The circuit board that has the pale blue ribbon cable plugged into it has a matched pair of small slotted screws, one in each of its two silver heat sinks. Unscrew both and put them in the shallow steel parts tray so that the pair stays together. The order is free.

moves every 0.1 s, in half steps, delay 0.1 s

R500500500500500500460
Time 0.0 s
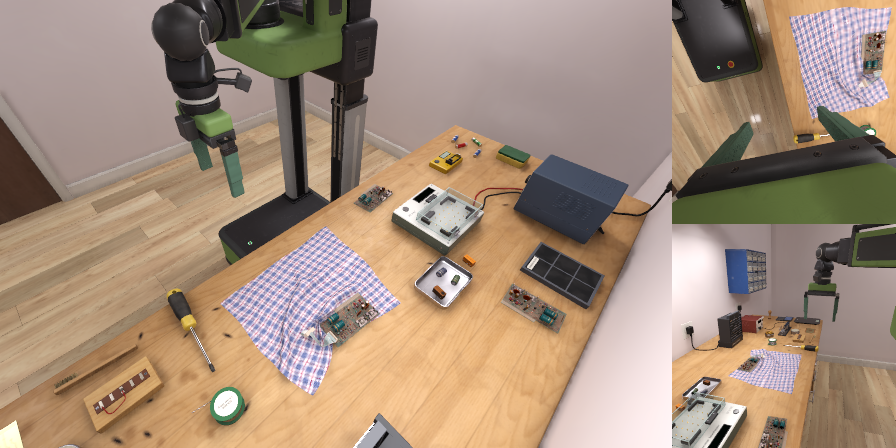C545 R444602385500600500571500429110e444535410

R503500497498504496460
R508500491497508489460
R516498482494516480462
R524494474493524472500
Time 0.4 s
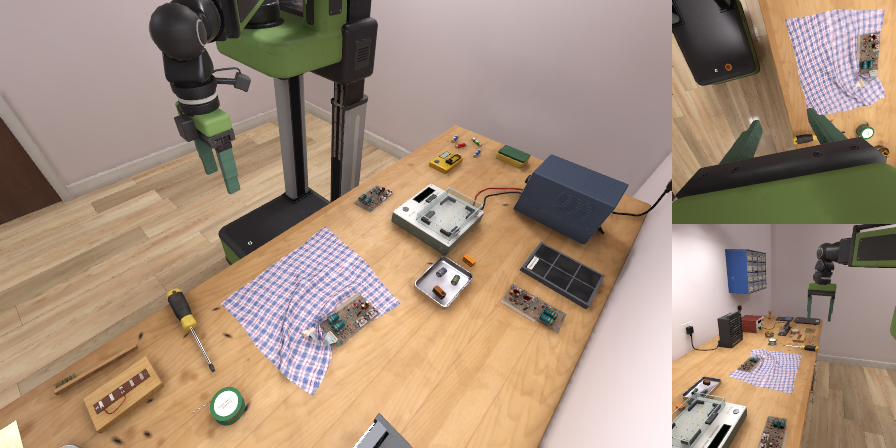C545 R445602384504600499568497427070e443535410

R531488463492532462500
R534476452488540454500
R532464445487546447500
R527452438488550442500
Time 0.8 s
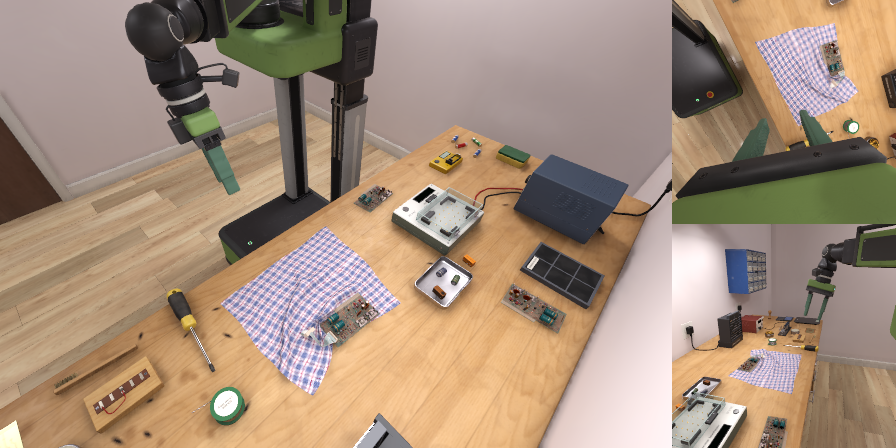C545 R450600378525596491550479416054e436535409

R522442436488550440500
R513432433491550439500
R502422431491550439500
R492412430492550438500
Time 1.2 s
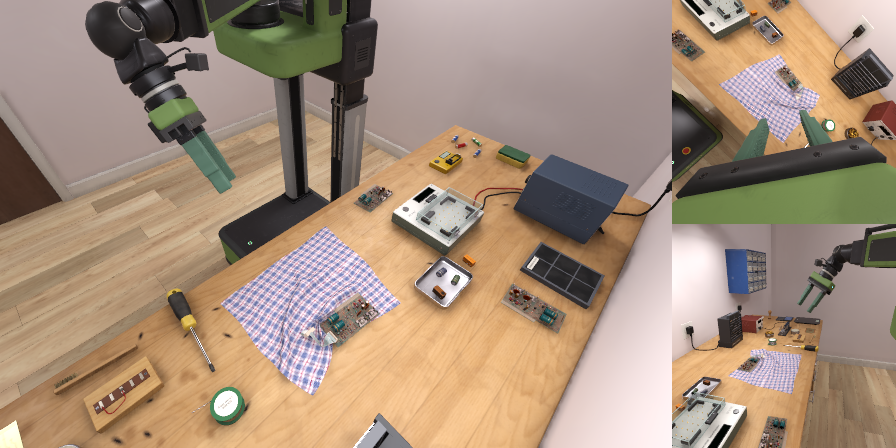C545 R454590367551582473512462408054e425535409

R480404430493550437500
R469396433493548437500
R455390437493548434500
R443384438495546432500
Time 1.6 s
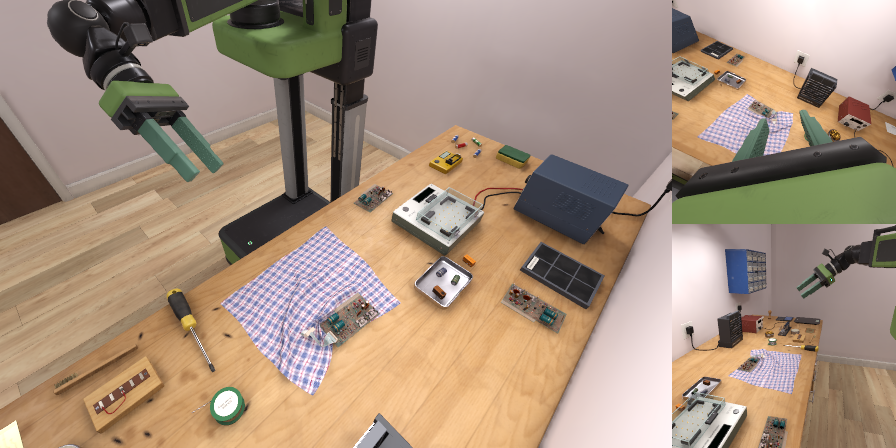C545 R450574355567558453471462412054e413535410

R428380442495546432500
R416378447496544431500
R412386457495540435500
R414398466495534441500
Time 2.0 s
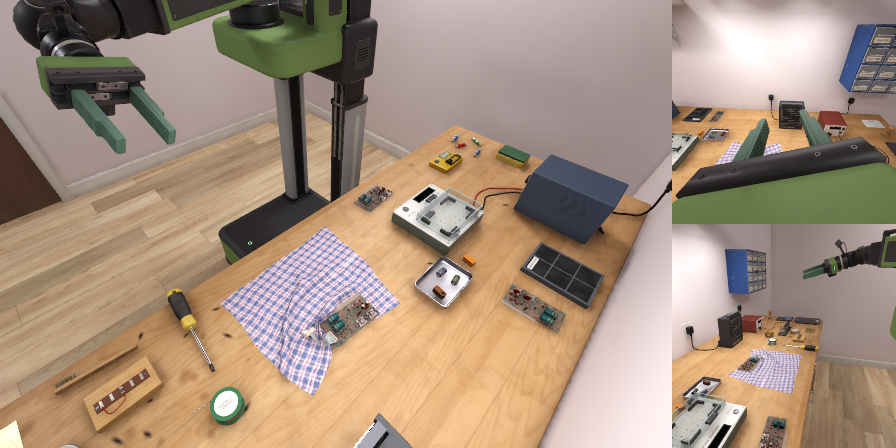C545 R438554345569529434437480425054e402535412

R425416474495526452500
R440434482496520463500
R460456490496512475500
R479476497
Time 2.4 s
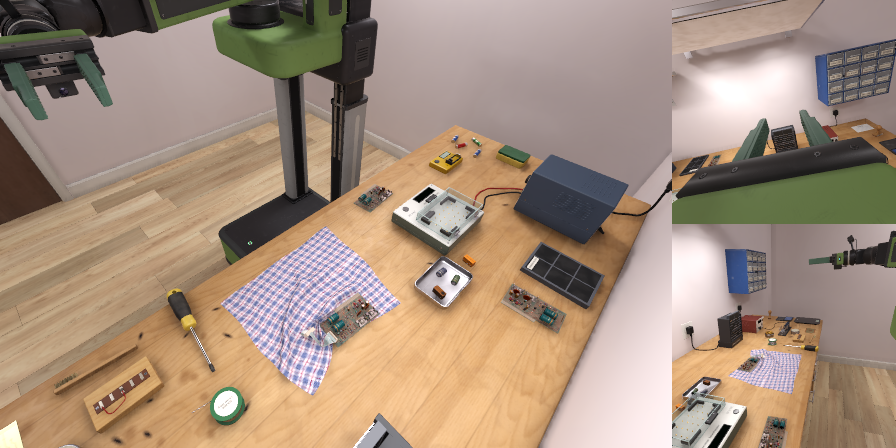C545 R425541341563509423423498436054e394535415

hold
hold
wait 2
R501502499
R501506499
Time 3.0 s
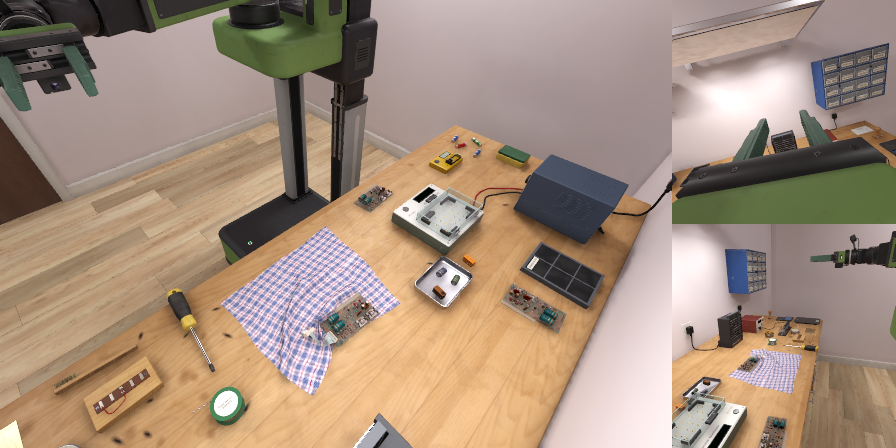C545 R424539340562506422422500438054e392535415

R500514500e501514501
R500522500e501522501
R500530500e501530501
R500538500e501538501
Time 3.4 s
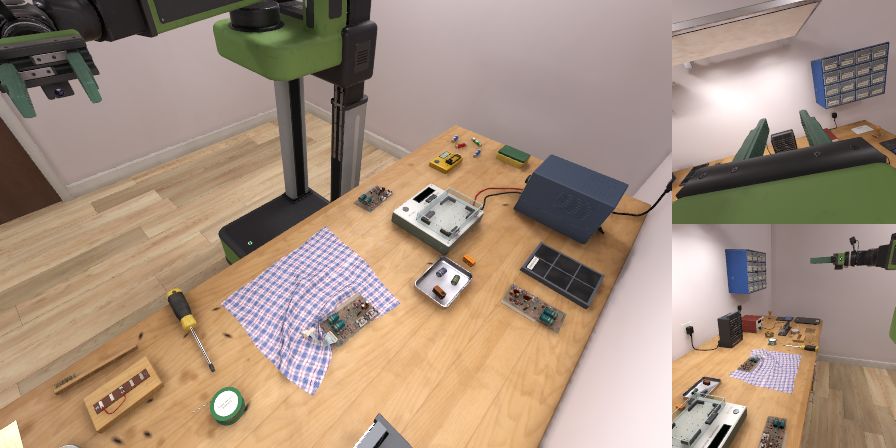C545 R424542340562506422422500438054e392537415

R500548500e501546501
R500554500e501552501
R500562500e501556501
R500568500e501556501
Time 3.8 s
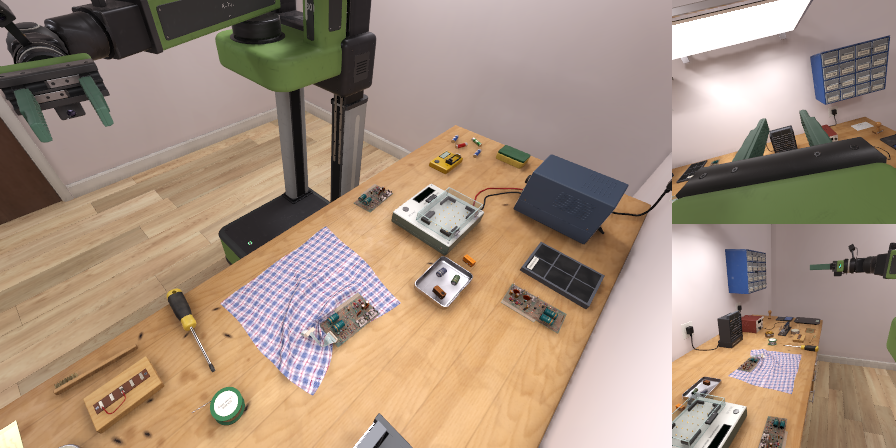C545 R424550340562506422422500438054e392545415

R500568500e501556501
R500566500e500556500
R500564500e500556500
R500562500e500556500
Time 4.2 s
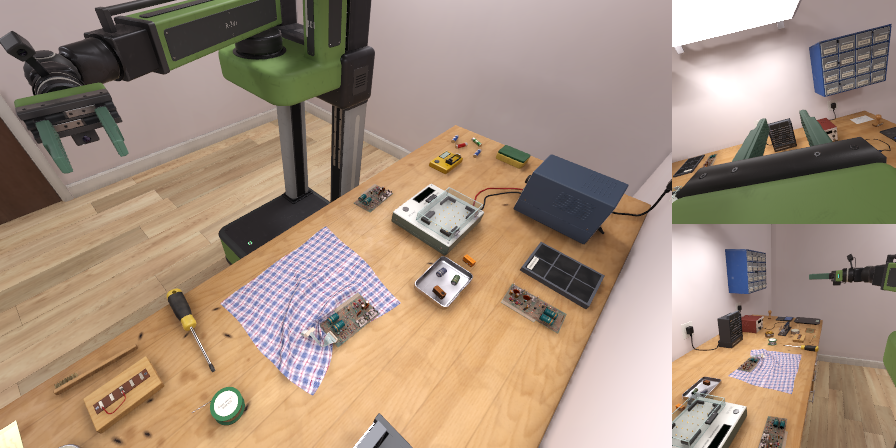C545 R424561340562507422422500438054e393555415

R499562499e500556500
R499562499e500556500
R500562500e500556500
R499560501e501556501
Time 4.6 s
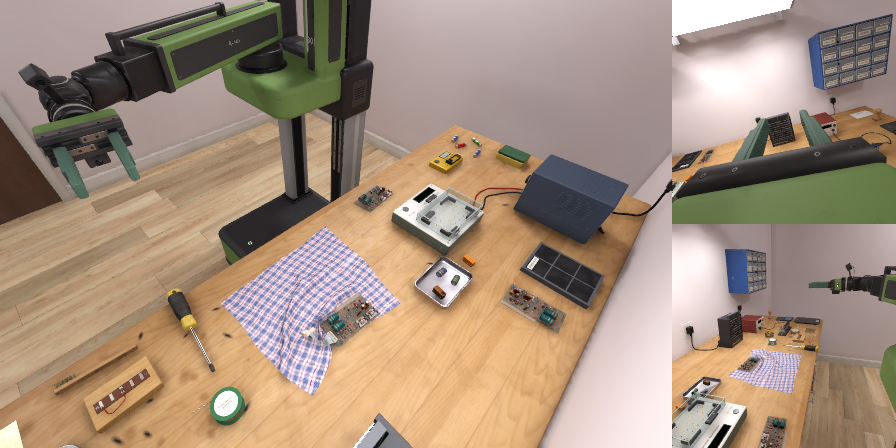C545 R424571340562508422422500438054e392565415

R500560500e501556501
R500562500e501556501
R500562500e501556501
R500560500e501556501
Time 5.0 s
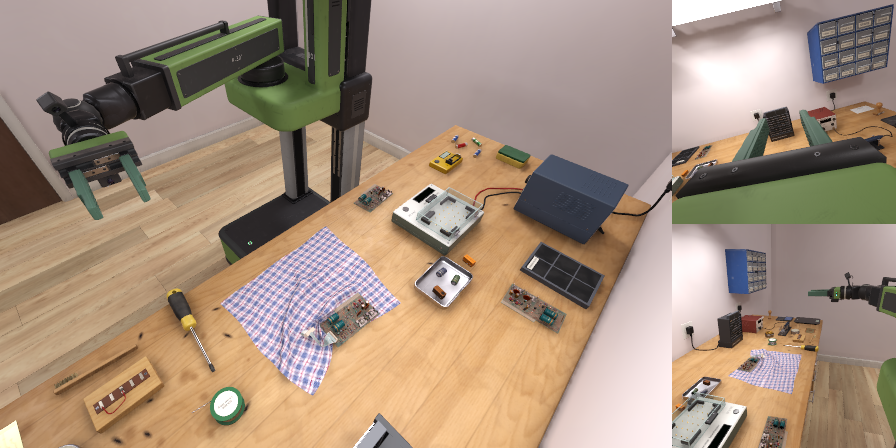C545 R424581340562508422422500438054e392575415

R500560500e501556501
R500560500e501556501
R500562500e501556501
R500562500e500556500
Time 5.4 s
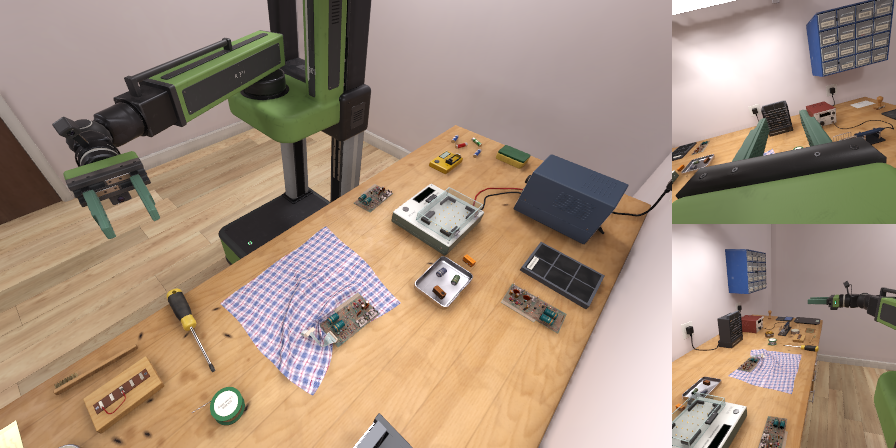C545 R424591340562507422422500438054e393585415

R500560500e500556500
R500560500e500556500
R499560499e500556500
R499562499e500556500
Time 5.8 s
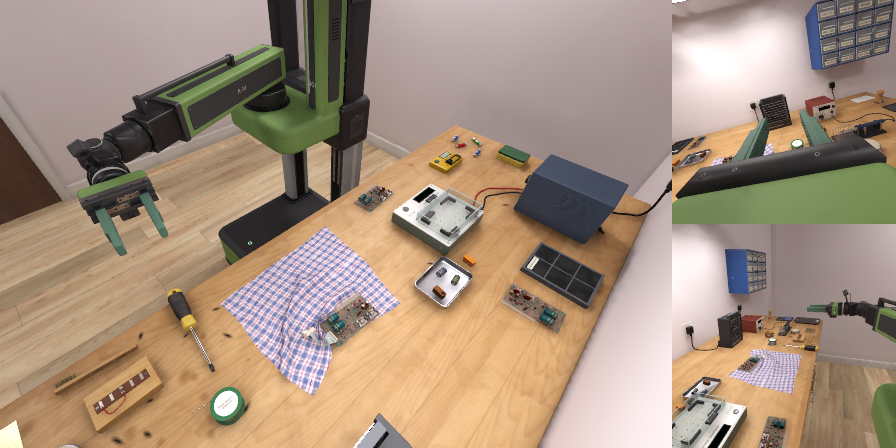C545 R424602340562507422422500438054e393597415

R500562500e500556500
R500560500e501556501
R500562500e501556501
R500562500e501556501
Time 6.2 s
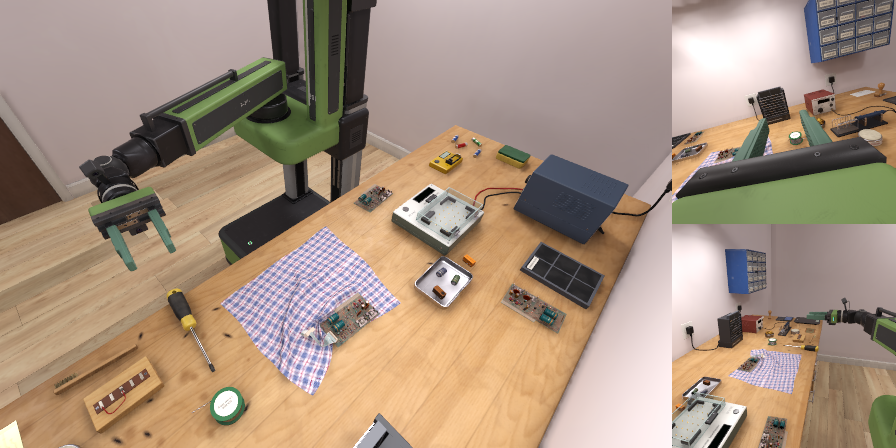C545 R424611340562507422422500438054e393605415

R499562501e501556501
R500560500e501556501
R500560500e501556501
R500560500e500556500
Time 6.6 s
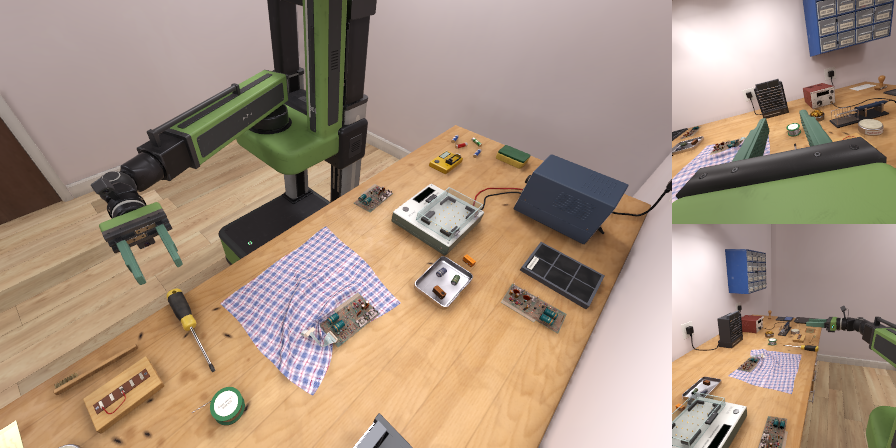C545 R424621340562507422422500438054e392615415

R500560500e501556501
R500560500e500556500
R500556500e500556500
R500550500e500556500
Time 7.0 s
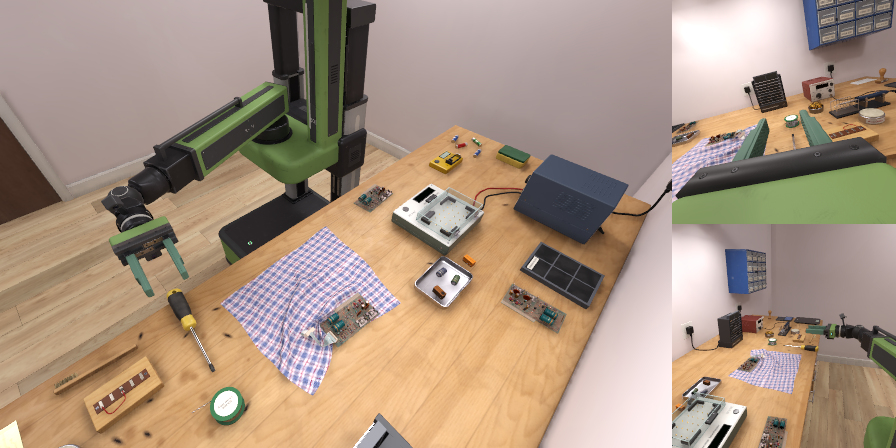C545 R424631340562507422422500438054e393625415

R500542500e500548500
R499532499e500536500
R499522499e500524500
R500514500e500514500
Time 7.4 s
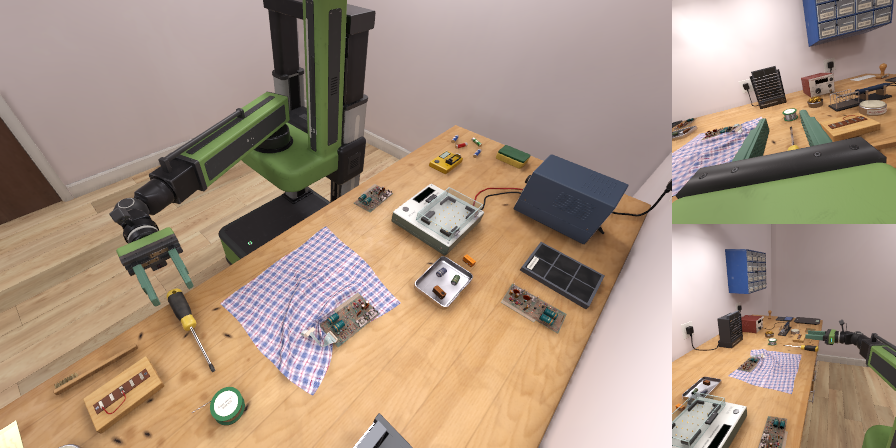C545 R424638340562506422422500438054e392633415

hold
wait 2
R499500499
R497500497
hold
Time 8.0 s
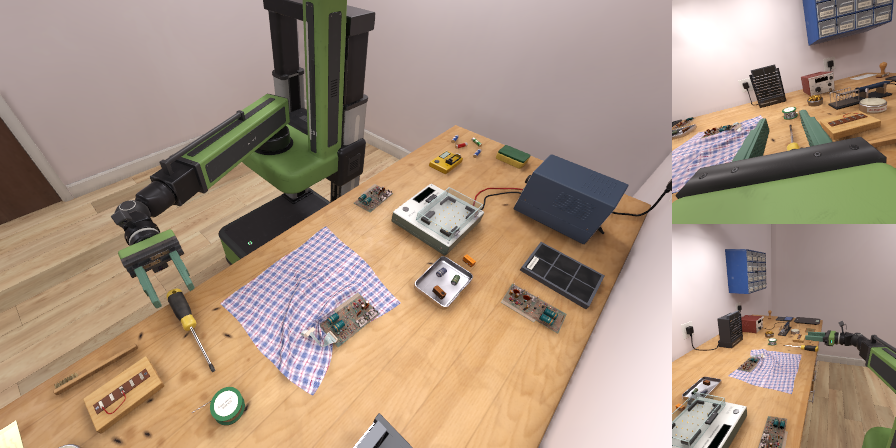C545 R424639340562506422422500438054e392635415

hold
hold
hold
R500510500e501508501
R500526500e501524501
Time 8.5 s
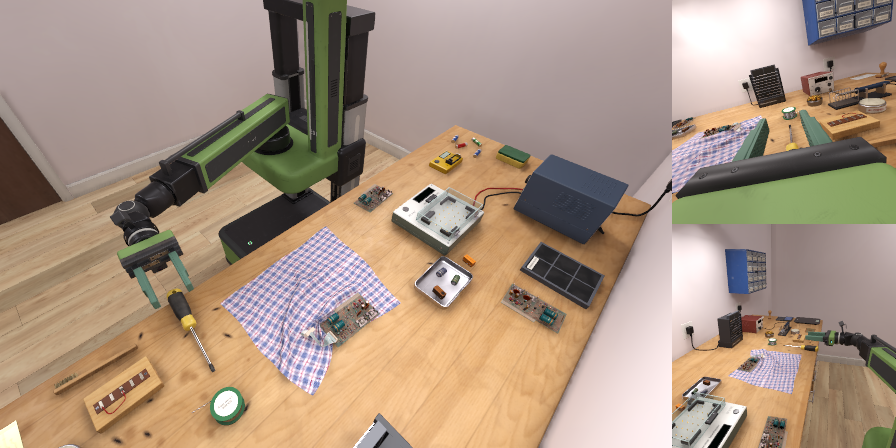C545 R423639340562506422422500438054e392635415

R500546500e501542501
R500560500e500552500
R500568500e500556500
R500568500e500556500
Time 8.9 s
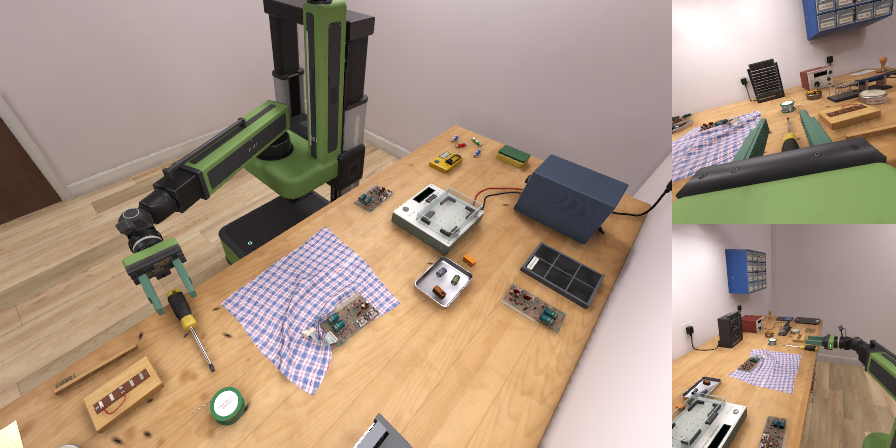C545 R423647340562506422422500438054e392641415

R499564499e500556500
R499552499e500556500
R500536500e501542501
hold
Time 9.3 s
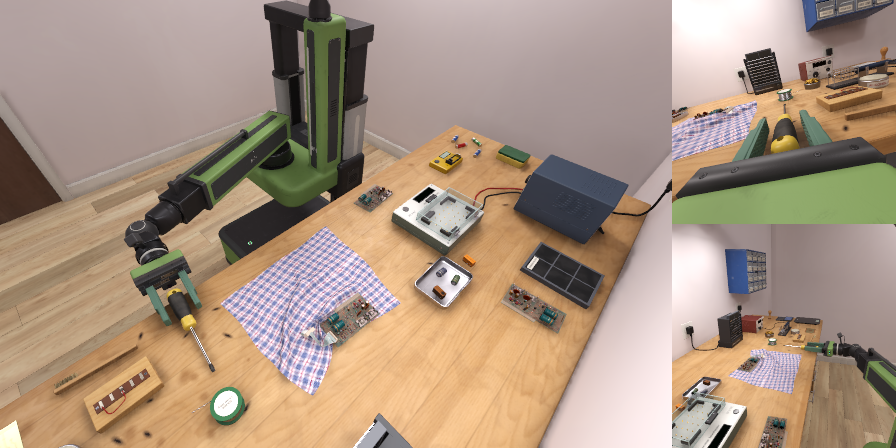C545 R423657340562506422422500438054e392651415

hold
hold
R499498499500500500460
R499500499500500500460
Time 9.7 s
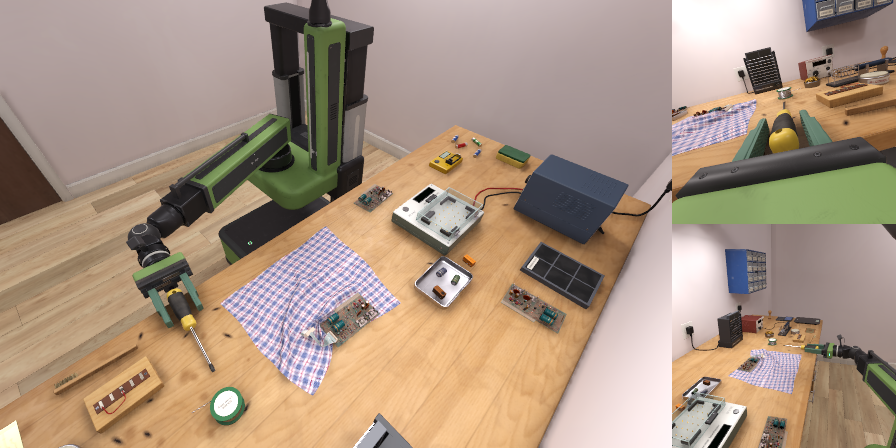C545 R423658340562506422422500438048e392654415

R500500500500500500460
R500500500500500500466
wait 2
R500498500
R500490500e501490501
R500480500e501478501
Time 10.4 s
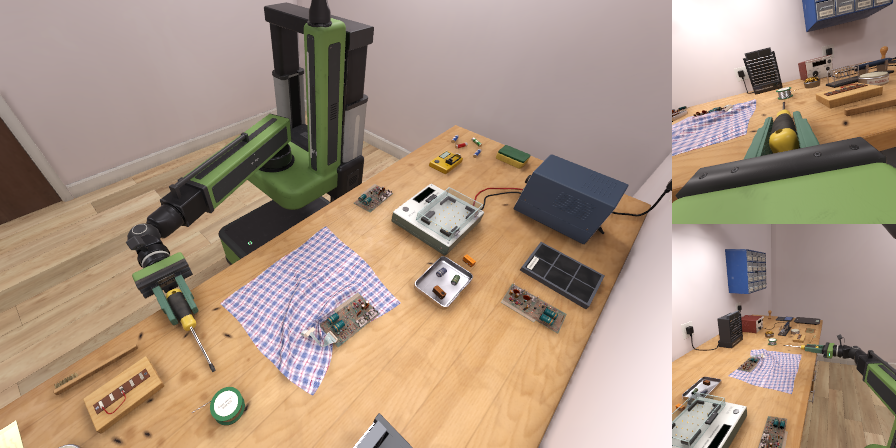C545 R423658340562506422422500438033e392654415

R499472501e501470501
R499478501e501476501
hold
R500496500
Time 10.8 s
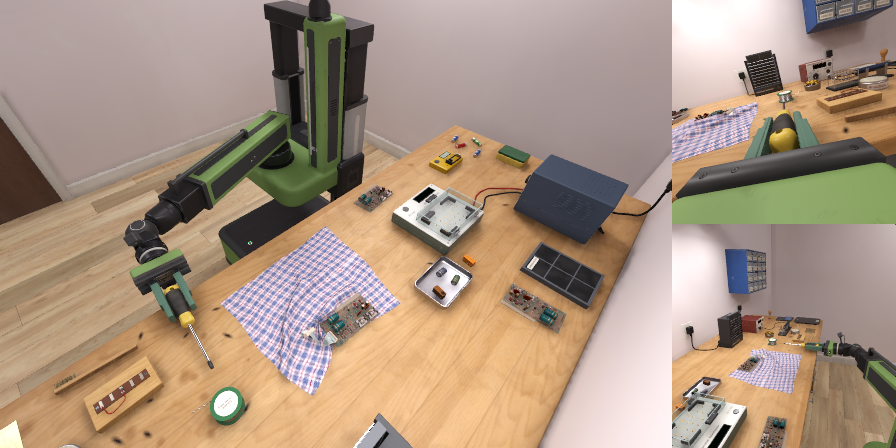C545 R423655340562506422422500438033e392651415

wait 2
R500498500
R500494500
R500488500e501488501
R500480500e501480501
R500472500e501472501
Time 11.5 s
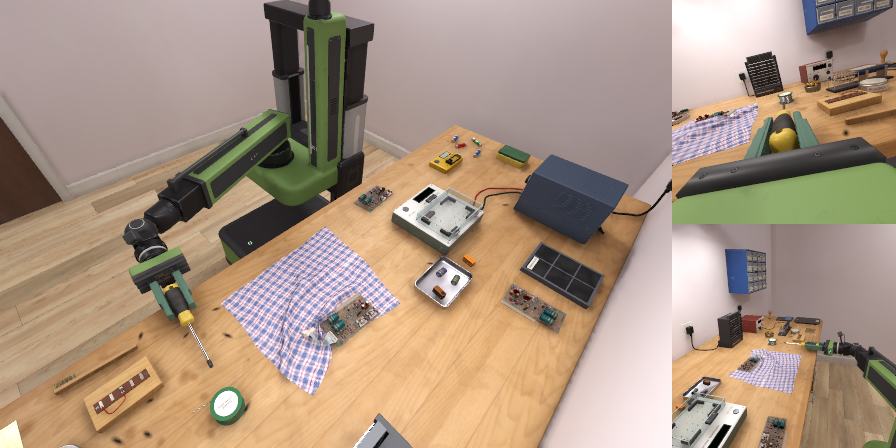C545 R423653340562506422422500438033e392650415

R500464500e501464501
R500456500e501456501
R500448500e501452501
R500440500e501448501
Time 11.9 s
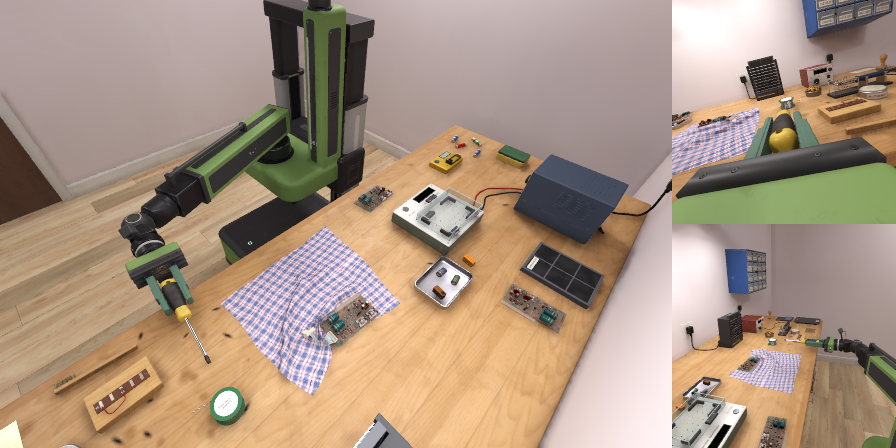C545 R423648340562506422422500438033e392644415

R500432500e501444501
R500432500e501444501
R500434500e501444501
R500438500e501444501
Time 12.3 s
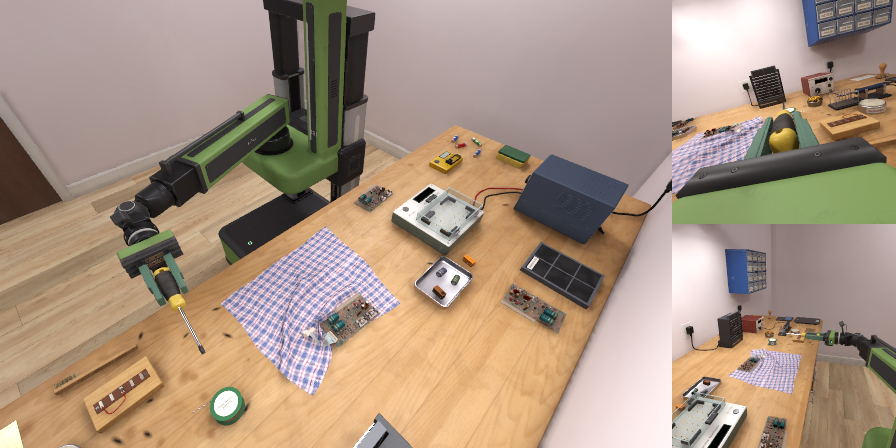C545 R423638340562505422422500438033e392634415

R500438500e501444501
R500440500e501444501
R500436500e501444501
R500438500e501444501
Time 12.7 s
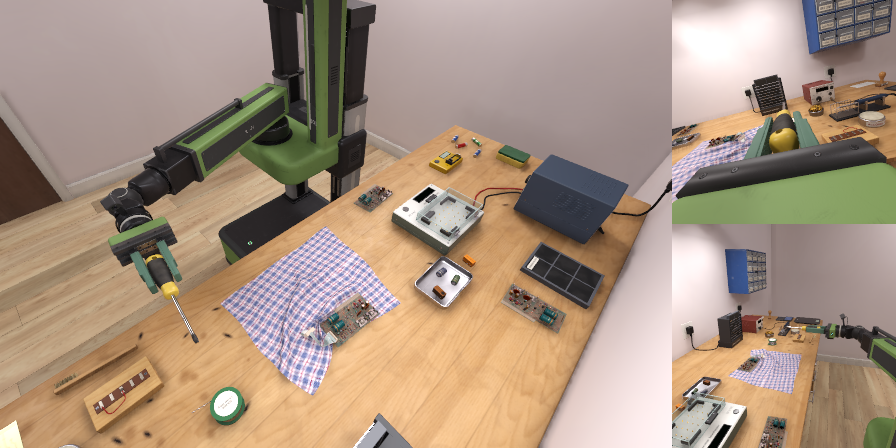C545 R423627340562504422422500438033e392624415

R500438500e500444500
R500438500e500444500
R500438500e500444500
R499440499e500444500
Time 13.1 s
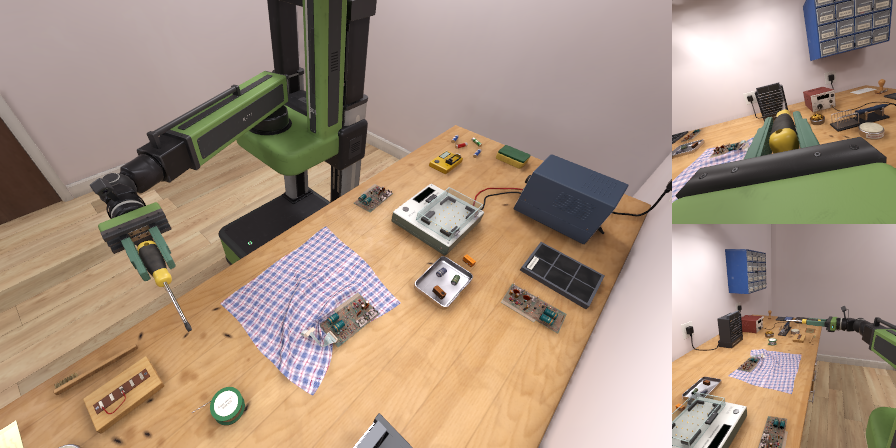C545 R423617340562504422422500438033e392614415

R499440499e500444500
R499438501e501444501
R499438501e500444503
R500436500e501444501
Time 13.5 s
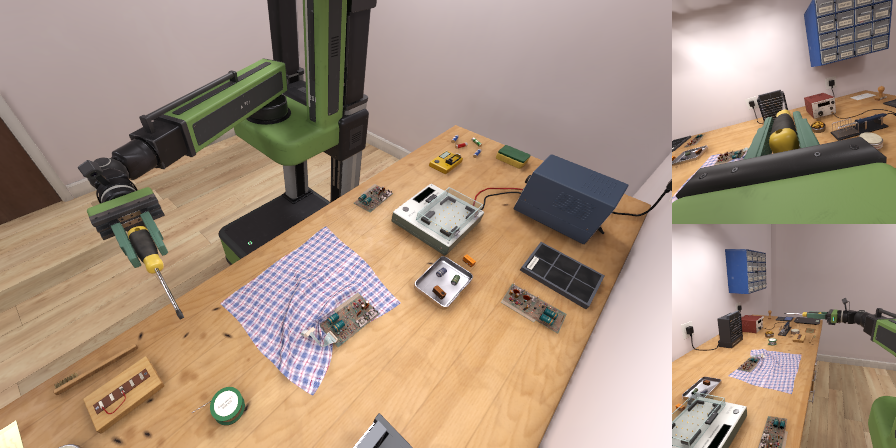C545 R423607340562504422422500438033e392604415

R500440500e501444501
R500440500e501444501
R500440500e501444501
R500438500e501444501
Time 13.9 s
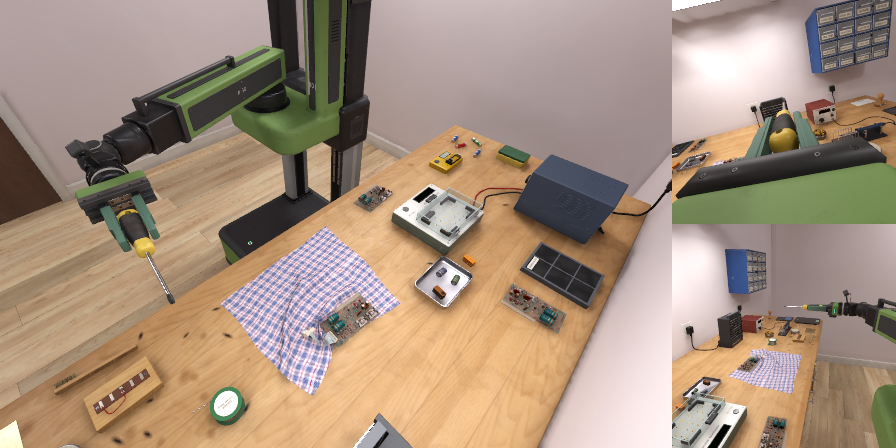C545 R423597340562504422422500438033e392594415

R500438500e501444501
R500438500e501444501
R500438500e501444501
R500438500e501444501
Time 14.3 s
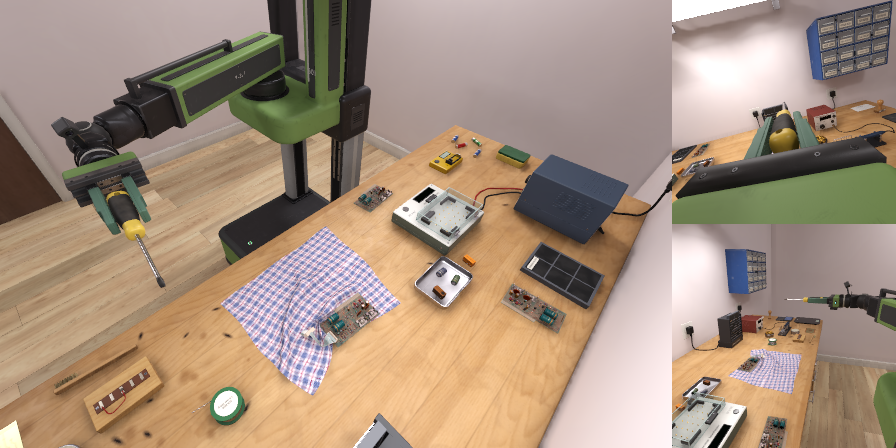C545 R423587340562504422422500438033e392584415

R500438500e501444501
R500438500e501444501
R500440500e501444501
R500438500e501444501
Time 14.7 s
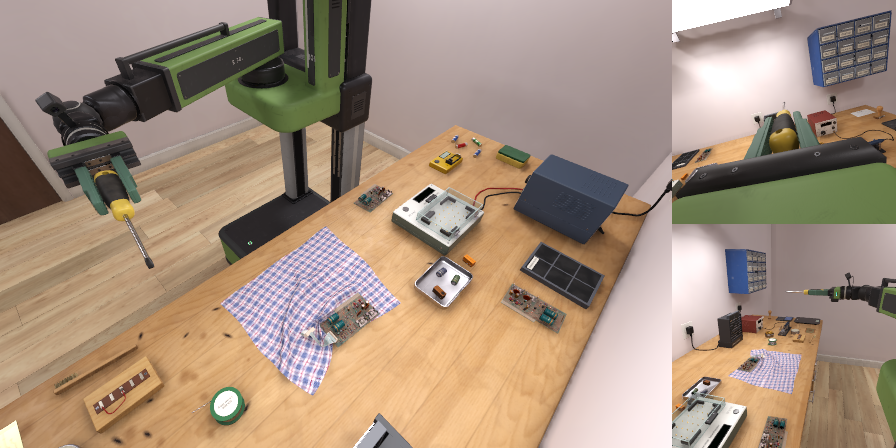C545 R423577340562504422422500438033e392574415

R500438500e501444501
R500438500e501444501
R500438500e501444501
R500440500e501444501
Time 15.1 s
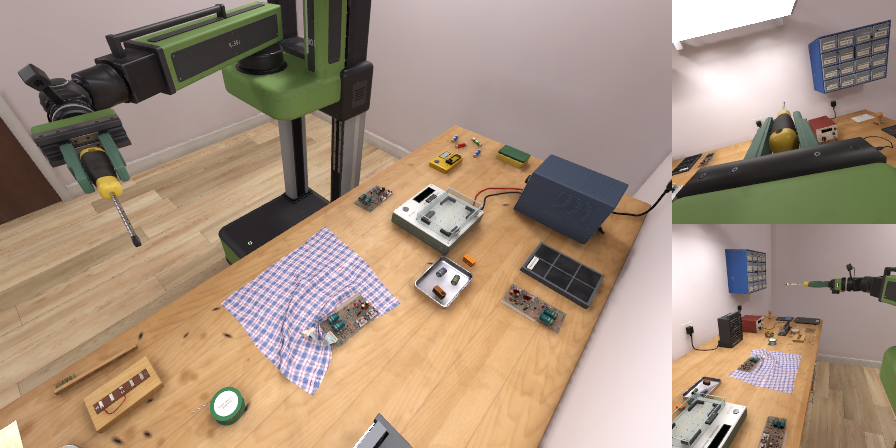C545 R423567340562504422422500438033e392564415

R500446500e500444500
R500454500e500446500
R499462499e500456500
R499470499e500468500
